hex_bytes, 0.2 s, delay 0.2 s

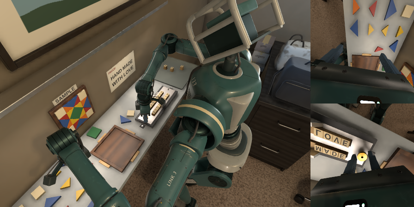R -57 760 610, -1 100 0, 10 0 -100, 35. L -256 638 265, -1 100 0, -77 -1 63, 110. Base. Camera 802, -1 73 68, 100 1 0

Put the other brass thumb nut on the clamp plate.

80280574B800800800AF7800800800800800800000800800800
